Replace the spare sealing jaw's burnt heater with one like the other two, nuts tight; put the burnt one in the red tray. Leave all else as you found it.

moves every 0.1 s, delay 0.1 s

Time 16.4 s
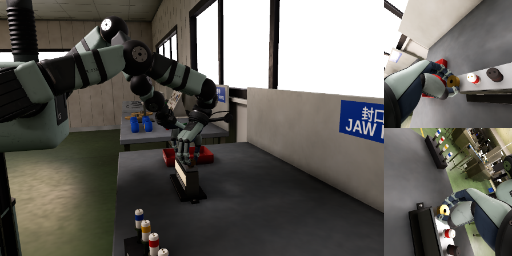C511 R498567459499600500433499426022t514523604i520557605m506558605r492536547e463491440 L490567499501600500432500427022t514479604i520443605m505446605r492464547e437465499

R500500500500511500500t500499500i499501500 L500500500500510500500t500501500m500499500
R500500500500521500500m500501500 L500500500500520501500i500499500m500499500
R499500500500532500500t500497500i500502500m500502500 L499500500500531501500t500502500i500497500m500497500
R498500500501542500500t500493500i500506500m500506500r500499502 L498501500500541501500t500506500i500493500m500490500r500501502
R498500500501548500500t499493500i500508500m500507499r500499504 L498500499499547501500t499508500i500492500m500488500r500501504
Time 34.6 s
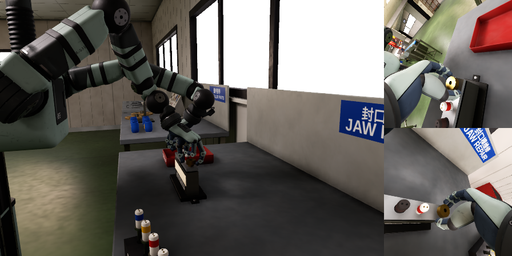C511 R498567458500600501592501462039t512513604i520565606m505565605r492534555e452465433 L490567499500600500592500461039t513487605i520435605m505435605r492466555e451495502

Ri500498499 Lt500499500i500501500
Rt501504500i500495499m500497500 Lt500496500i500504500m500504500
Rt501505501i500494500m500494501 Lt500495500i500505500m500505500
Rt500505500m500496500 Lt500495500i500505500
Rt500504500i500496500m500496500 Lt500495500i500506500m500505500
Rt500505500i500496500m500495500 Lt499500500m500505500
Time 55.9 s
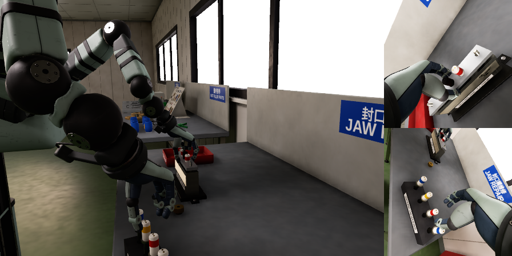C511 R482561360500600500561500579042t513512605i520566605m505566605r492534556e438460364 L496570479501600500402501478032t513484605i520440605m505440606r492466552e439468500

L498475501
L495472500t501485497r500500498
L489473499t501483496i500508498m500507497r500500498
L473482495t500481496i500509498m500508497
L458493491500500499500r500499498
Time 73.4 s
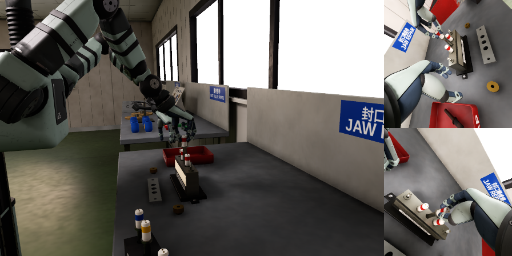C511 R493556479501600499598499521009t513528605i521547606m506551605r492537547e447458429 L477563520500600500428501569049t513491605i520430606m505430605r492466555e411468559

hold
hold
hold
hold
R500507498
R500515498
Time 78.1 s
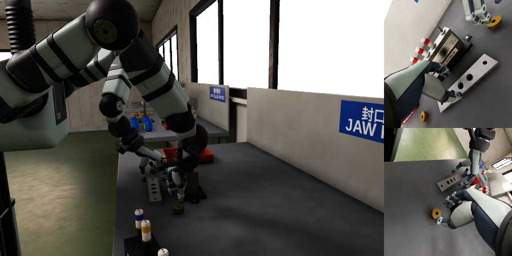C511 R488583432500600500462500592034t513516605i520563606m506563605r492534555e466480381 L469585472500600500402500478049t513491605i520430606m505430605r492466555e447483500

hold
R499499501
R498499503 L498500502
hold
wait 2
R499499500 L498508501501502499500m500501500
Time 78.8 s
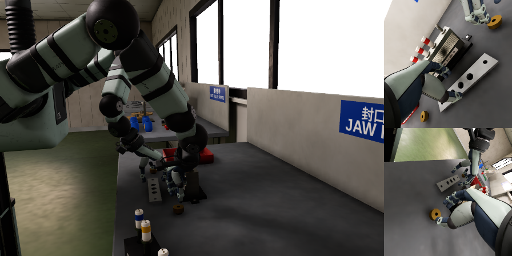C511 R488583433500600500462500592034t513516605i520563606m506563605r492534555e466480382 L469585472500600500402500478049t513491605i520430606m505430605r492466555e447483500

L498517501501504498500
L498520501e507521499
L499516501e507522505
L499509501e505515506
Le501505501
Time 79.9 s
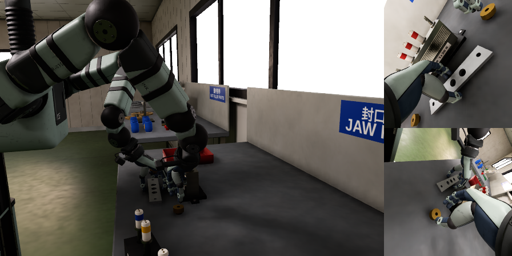C511 R488583433500600500462500592034t513516605i520563606m506563605r492534555e466480382 L469593473501600501402502482047t512491605i520431606m505432605r492466555e450491500

Lt500496500i500505500m500505500
L499501501500500499500t500495500i500506500m500505500
Li500506500m500505500
Li500506500m500500499
Lt500495500i500507500m500499500
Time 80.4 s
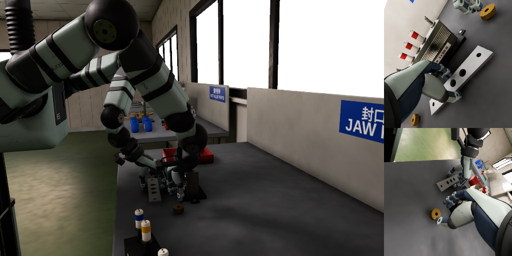C511 R488583433500600500462500592034t513516605i520563606m506563605r492534555e466480382 L469593473502600501402502482038t512490605i520439606m505439605r492466555e450491499

Lt501494500i500507500m500498500
Li500501499
R499499501 Lt501492499i500504498m500503499
Lt501486498i499507498m500506499r500500498
Lt502480496i499510497m500508497
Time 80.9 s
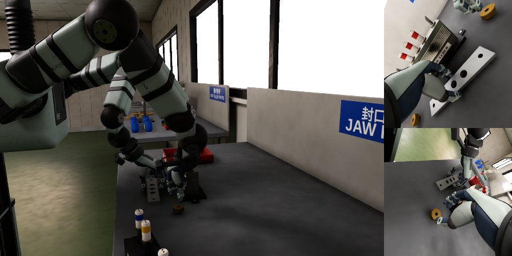C511 R488583433500600500462500592034t513516605i520563606m506563605r492534555e466480382 L469593473502600501402502482034t512488605i520443605m505440605r492466555e450491499

L499500501r500500497
L499494501t502481496i499512497m499506498
L499485501r500500498
L499474501r500500498
L499464501500499499500r500500498
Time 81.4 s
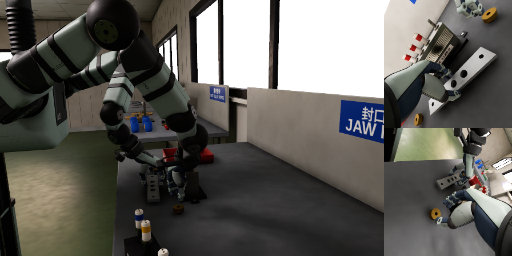C511 R488583433500600500462500592034t513516605i520563606m506563605r492534555e466480382 L469589473502600501402502482031t512486604i521443606m505442604r492466552e449489500

L498458501
L499455501500499500500r500500498e485468516
L500454501500499500500e483469519
L504456502500498500500e479467515
L514463505m500506498r500499498e478471513
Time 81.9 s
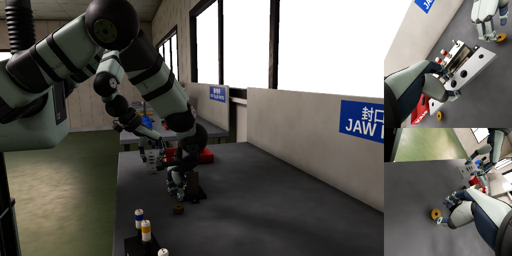C511 R488583433500600500462500592034t513516605i520563606m506563605r492534555e466480382 L469567473502600501402502480031t512486604i521443606m505442604r492466549e442472507

L525471507e486483516
L533484509
L537495511
L538501511500499501500r499499500
L535502510
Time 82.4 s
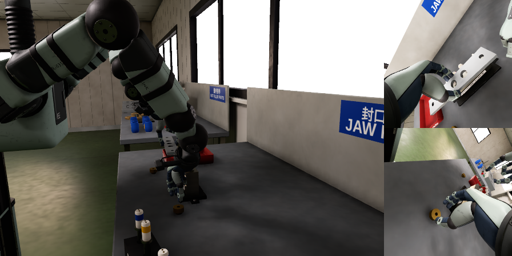C511 R488583433500600500462500592034t513516605i520563606m506563605r492534555e466480382 L486557477502600501402502479031t512486604i521443606m505442604r492465547e437465514

L526504508
L514506505
L505504502
hold
L499499501
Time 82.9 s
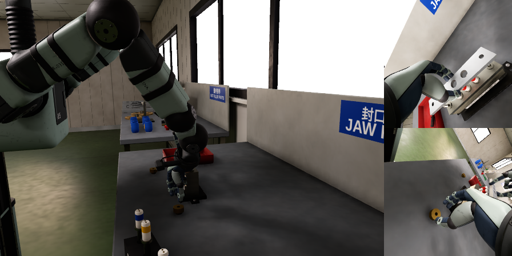C511 R488583433500600500462500592034t513516605i520563606m506563605r492534555e466480382 L497559479502600501402502479031t512486604i521443606m505442604r491464547e440469515

hold
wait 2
L498503501498498501500
L497507501496497501500
L498509501497498501500i497513496r500499499
L498509500
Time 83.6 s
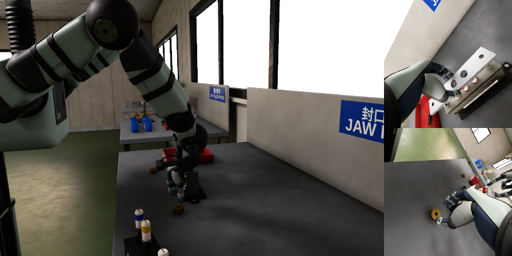C511 R488583433500600500462500592034t513516605i520563606m506563605r492534555e466480382 L496561479501600498403500476031t512486604i521443606m505442604r491464547e441471516

L499508500
L498507500
L498508500
L498507500
L499504501
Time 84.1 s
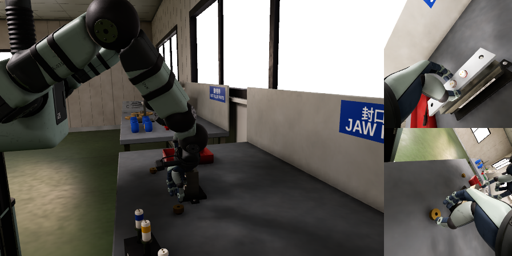C511 R488583433500600500462500592034t513516605i520563606m506563605r492534555e466480382 L496566479500600497403499476031t512486604i519443606m505442604r491463546e443474516

hold
hold
hold
L498502500499499500500
L499506500
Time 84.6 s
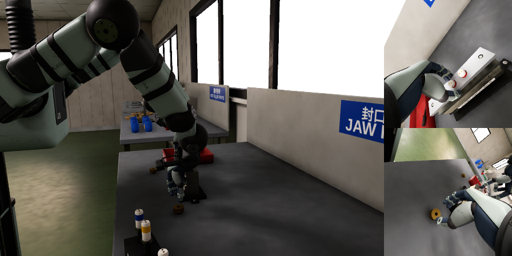C511 R488583433500600500462500592034t513516605i520563606m506563605r492534555e466480382 L496567479500600497403500476031t512486604i519443606m505442604r491463546e443474515

L499508501500500500500
L499507500
L498504500
hold
hold
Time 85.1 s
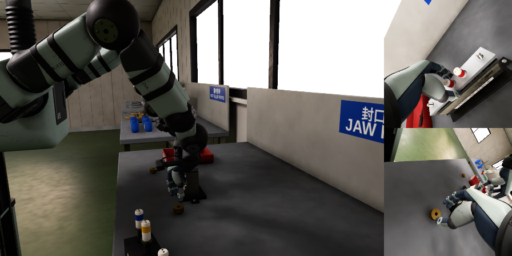C511 R488583433500600500462500592034t513516605i520563606m506563605r492534555e466480382 L496571479500600497403499475031t512486604i519443606m505442604r491463546e444477515

hold
Lt501491499i500506498m500503499
Lt500499500i500501500m500501500
Lt500501500i500499500m500499500
L499498501
L499488501t500501500i500499500m500499500
L498477501i500499500m500498500
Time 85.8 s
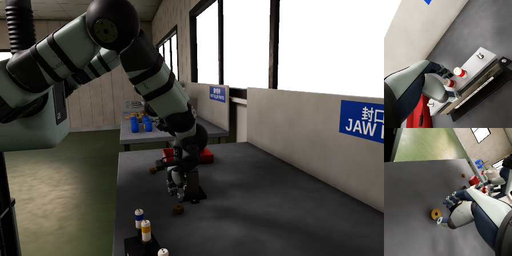C511 R488583433500600500462500592034t513516605i520563606m506563605r492534555e466480382 L496570479500600497403499475035t512489604i519442606m505441604r491463546e444477515

L495468504500502500500t500504500i500494500m500494500r500501501e488484512
L491467510500505500500t501506500i500488500m500490501r500502505
L480478523500512500500t501505500r501502506
L469492534501519500500t501501500m500494500r501502506
L464499539501522500500m500497500r500501504
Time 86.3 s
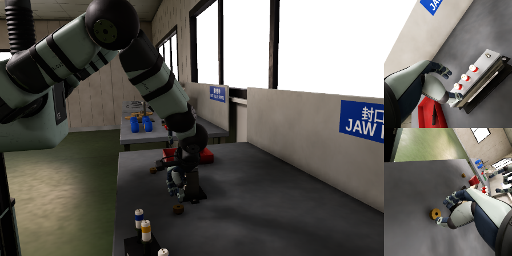C511 R488583432500600500462500592034t513516605i520563606m506563605r492534555e466480382 L491557485500600498401500488050t512494604i519431606m505432605r491466551e436468525

L463500539500522500500t500498500r500500503
L463501538500522500500r500500502
L463502537501522500500
L465509534501521500500e450532554
L470518530501519500500
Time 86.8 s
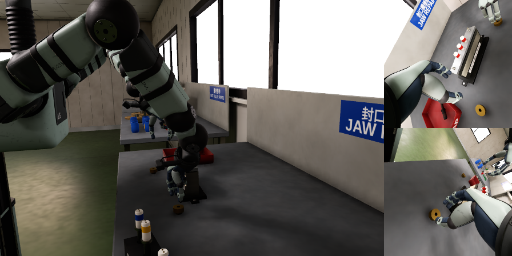C511 R488583433500600500462500592034t513516605i520563606m506563605r492534555e466480382 L471558507500600499404501529049t512492604i519430606m505430605r492466555e414472559

L478528523500514501500
L485534515500509501500
L492537507501505500500
L497537501
L499531499500501500500
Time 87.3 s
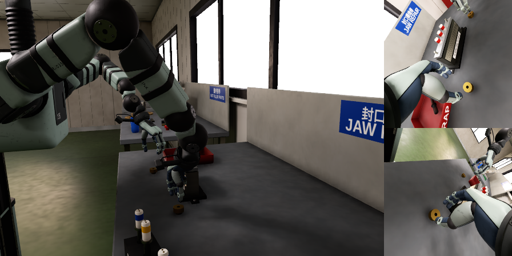C511 R488583433500600500462500592034t513516605i520563606m506563605r492534555e466480382 L463575516500600500411500546049t512492604i519430606m505430605r492466555e402489574

L499522499
L499511500
L499503500
hold
L499499499
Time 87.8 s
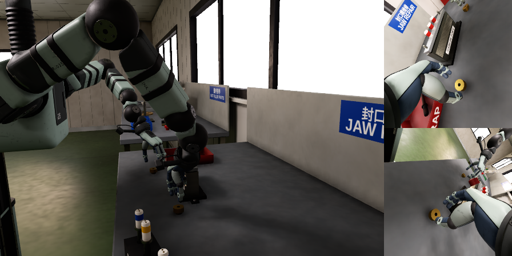C511 R488583433500600500462500592034t513516605i520563606m506563605r492534555e466480382 L463583516500600500412500547049t512492604i519430606m505430605r492466555e405494574

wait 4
L500499499
hold
hold
hold
R500510499t500498500i500502500m500503500 L500509499t500496500i500502499m500503500
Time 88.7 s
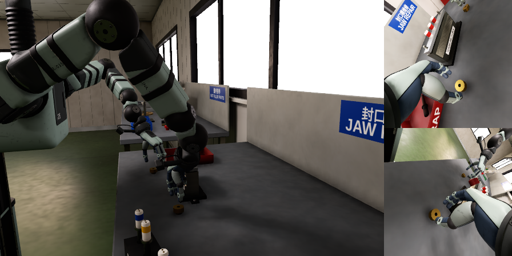C511 R488583433500600500462500592034t513516605i520563606m506563605r492534555e466480382 L463583516500600500412500547049t512492604i519430606m505430605r492466555e406494574

R501519499500501500500t500496500i500504500m500504500 L500518499i500503499
R502521499 L501520499t500498500i501500500m500501500
R501518499 L500516499t500494499i500502500m500503499
R499510499 L499509499t500499500m500501500
L498503500t500495500i500504500m500503500
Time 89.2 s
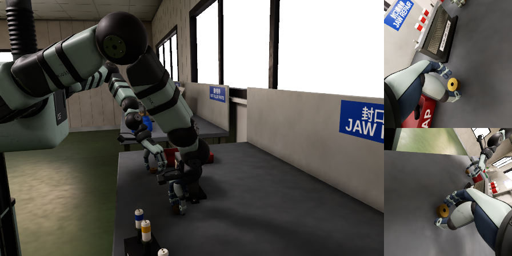C511 R489592433499600500462500593042t513512605i520567606m506566605r492534555e469487383 L464592516500600500412500547042t513487604i520432605m505433605r492466555e410498573

R498499500 Lt500502500i500501500m500500501
Lt500502500
Rt500503500i500498500m500498500 Lt500499500i500501500m500501500
Rt500507500i500494500m500495500 Lt500496500i500505500m500505500
Rm500495500
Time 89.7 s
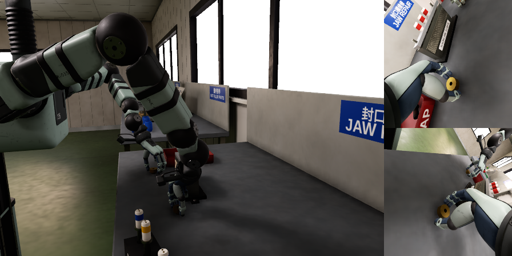C511 R489592433500600500462500593040t513513605i520566606m506566605r492534555e469487383 L464592516500600500412500547040t513486604i520434605m505434605r492466555e410499573

Rt500505500i500494500m500495500 Lt500496500i500505500m500505500
Rt500505500i500493500m500494500 Lt500496500i500505500m500505500
Rt500505500i500493500m500494500 Li500505500m500505500
Rt500505500i500493500m500494500 Lt500496500i500505500m500505500
Rt500501499i500497499m500499499 Lt500496500i500505500m500505500
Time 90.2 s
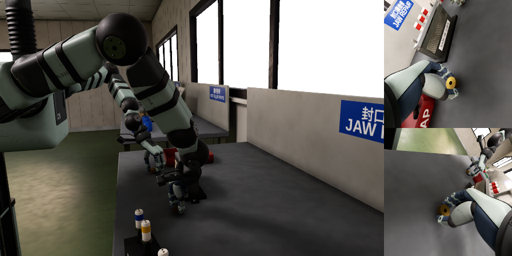C511 R489592433500600500462500593024t513520605i520557606m506558606r492534555e469487383 L464592516500600500412500547026t513481604i520442605m505442605r492466555e410499573

Rt500506499i499496499m500498499 Lt500501500i500505500m500506500
Rt501511497i499495498m499497498r500500498 Lt500497499i500501499m500502499
Rt501514496i499494498m499495498 Lt501491498i500502499m500502498r500500498
Ri499493498r500500497 Lt501485497i499502499m500503498
R499498499500499500500m500494498 L499497500500499500500t501487497i499503499m500504498r500500497
R499489499500492500500t501512497r500500498 L499486500501493500500i499505499m500506498
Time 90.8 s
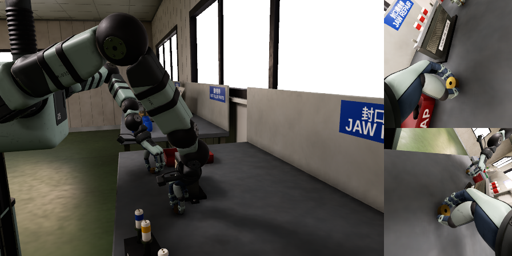C511 R489592433500600500462500593022t513522604i520556606m505557605r492534553e469487383 L464592516500600500412500547023t513480604i520444605m505444605r492466554e410499573

R499478500500484499500r500500498 L500474500501487500500t500490498i499506499r500500498e498486498
R499467500500476499500 L499462500500481499500m500507498r500500498e499475494
R498460500500470500500r500500498 L500454500500477499500r500500498e506461485
R498457500500467500500 L506450501501474500500e514451475
R499458500500467500500r500500498 L511453500501473500500m500506498r500500498
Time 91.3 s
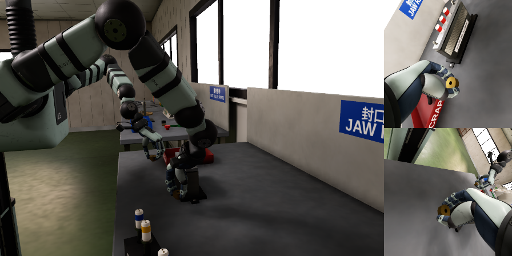C511 R489579433500600500433500574022t513522604i520556606m505557605r492534550e467478390 L464577516500600500402500521022t513480604i520445605m505444605r492466551e409488571

R500462501499468500500 L514458493501470500500
R500467503499469500500 L514465486501468500500
R502472507500469500500i499492498r500501499 L523477480500467499500r500499498
R503477513500467500500 L535489474500465499500
R505485520500465500500 L542499472500466499500
